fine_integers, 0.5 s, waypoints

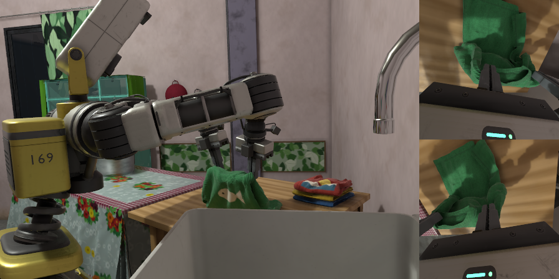R 525 -92 154, 12 22 -97, 18 -96 -20, 3. L 500 51 161, 18 -16 -97, 17 -97 19, 2. Base. Camera -187 -873 400, 57 81 -12, 81 -58 -5
52547,-9159,15359,-29116,-2467,-2110,328,50036,5071,16110,29438,2732,2417,227,0,0,0

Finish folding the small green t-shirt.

41796,-11178,9312,-29199,-2758,1933,0,38134,2959,9821,29055,2407,-1395,0,-1,-1,2
